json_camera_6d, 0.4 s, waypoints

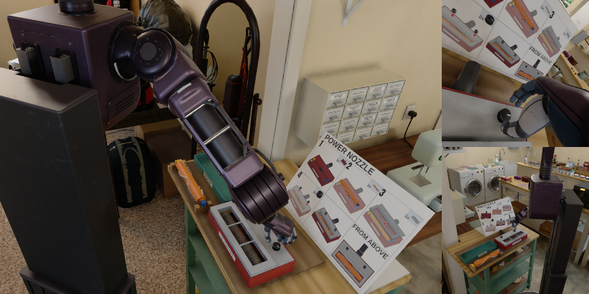R 163 266 984, -4 83 55, 100 5 1, 34, tips 13 16 105, 20 62 106, 5 63 105, -8 34 56, -18 33 50. Base. Camera 854, 4 -83 -56
{"arm": {"position": [0.163, 0.266, 0.984], "rotation": [0.017, -0.554, 0.832, 0.999, 0.046, 0.010], "gripper": 0.034, "thumb": [0.013, 0.016, 0.105], "index": [0.020, 0.062, 0.106], "middle": [0.005, 0.063, 0.105], "ring": [-0.008, 0.034, 0.056], "little": [-0.018, 0.033, 0.050]}, "base": [0.000, 0.000, 0.000]}

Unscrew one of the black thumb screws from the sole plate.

{"arm": {"position": [0.162, 0.282, 0.995], "rotation": [0.017, -0.555, 0.832, 0.999, 0.045, 0.010], "gripper": 0.005, "thumb": [0.013, 0.025, 0.104], "index": [0.020, 0.053, 0.106], "middle": [0.005, 0.054, 0.105], "ring": [-0.008, 0.034, 0.056], "little": [-0.018, 0.033, 0.049]}, "base": [0.000, 0.000, 0.000]}
